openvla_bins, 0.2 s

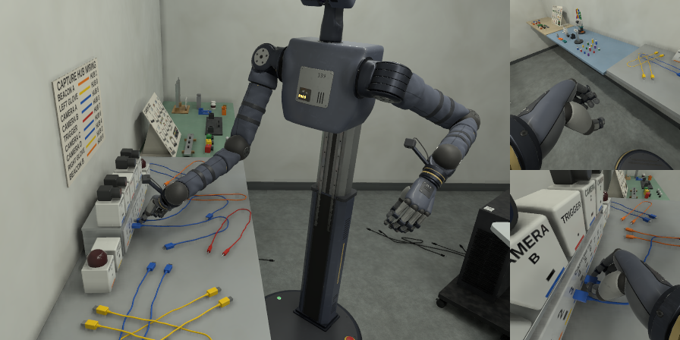R -389 169 1408, -64 73 23, -8 -36 93, 1, tips 16 35 124, 16 62 126, 6 40 64, -10 38 59, -20 38 54. L 364 130 1090, -53 69 49, 33 -36 87, 30, tips 15 -24 124, 21 -69 125, 4 -69 125, -12 -70 122, -27 -72 109. Base. Camera 776, 5 -92 -40

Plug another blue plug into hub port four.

125 128 127 128 128 128 0 128 128 128 128 128 128 128 128 128 128 128 128 128 128 128 128 128 128 128 128 128 79 128 128 128 128 128 128 128 128 128 128 128 128 128 128 128 128 128 128
